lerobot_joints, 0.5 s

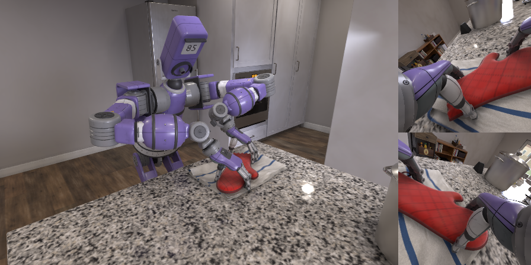R joints 118 46 -95 110 70 -49 41, 531 -57 21, -5 13 -99, 84 54 2, 91, tips 14 -7 124, 21 100 125, 4 97 125, -13 110 120. L joints 131 33 -110 135 55 -96 141, 442 86 23, 13 -13 -98, -83 -56 -3, 86, tips 14 7 125, 21 -94 125, 4 -94 126, -12 -109 120. Torso joints 395. Camera 1047 -598 476, -74 57 -34, 62 79 -2
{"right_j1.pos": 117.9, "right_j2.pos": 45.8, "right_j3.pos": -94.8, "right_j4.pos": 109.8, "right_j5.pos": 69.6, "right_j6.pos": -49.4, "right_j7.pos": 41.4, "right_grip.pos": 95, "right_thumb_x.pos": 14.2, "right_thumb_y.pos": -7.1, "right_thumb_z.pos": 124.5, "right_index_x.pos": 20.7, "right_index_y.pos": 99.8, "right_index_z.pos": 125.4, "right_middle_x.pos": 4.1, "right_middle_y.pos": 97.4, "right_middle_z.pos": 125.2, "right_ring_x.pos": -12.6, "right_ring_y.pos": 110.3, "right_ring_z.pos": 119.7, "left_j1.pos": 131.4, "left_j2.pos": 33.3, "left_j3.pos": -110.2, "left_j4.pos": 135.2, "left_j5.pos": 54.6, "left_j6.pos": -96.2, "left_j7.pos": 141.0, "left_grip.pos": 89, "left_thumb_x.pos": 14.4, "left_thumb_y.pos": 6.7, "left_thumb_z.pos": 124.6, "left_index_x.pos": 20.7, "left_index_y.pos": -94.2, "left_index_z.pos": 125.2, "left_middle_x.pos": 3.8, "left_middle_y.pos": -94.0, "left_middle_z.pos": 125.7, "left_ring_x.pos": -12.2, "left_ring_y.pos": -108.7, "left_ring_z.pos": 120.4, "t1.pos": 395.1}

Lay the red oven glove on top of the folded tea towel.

{"right_j1.pos": 118.0, "right_j2.pos": 45.9, "right_j3.pos": -94.6, "right_j4.pos": 110.1, "right_j5.pos": 69.5, "right_j6.pos": -49.6, "right_j7.pos": 41.6, "right_grip.pos": 100, "right_thumb_x.pos": 19.0, "right_thumb_y.pos": -35.0, "right_thumb_z.pos": 108.5, "right_index_x.pos": 20.7, "right_index_y.pos": 128.5, "right_index_z.pos": 108.1, "right_middle_x.pos": 4.1, "right_middle_y.pos": 127.7, "right_middle_z.pos": 109.9, "right_ring_x.pos": -12.6, "right_ring_y.pos": 128.3, "right_ring_z.pos": 106.1, "left_j1.pos": 131.6, "left_j2.pos": 33.3, "left_j3.pos": -109.9, "left_j4.pos": 135.2, "left_j5.pos": 55.0, "left_j6.pos": -96.5, "left_j7.pos": 141.1, "left_grip.pos": 92, "left_thumb_x.pos": 14.1, "left_thumb_y.pos": 8.4, "left_thumb_z.pos": 124.5, "left_index_x.pos": 20.7, "left_index_y.pos": -96.1, "left_index_z.pos": 125.2, "left_middle_x.pos": 3.8, "left_middle_y.pos": -95.9, "left_middle_z.pos": 125.7, "left_ring_x.pos": -12.2, "left_ring_y.pos": -110.7, "left_ring_z.pos": 119.4, "t1.pos": 395.0}
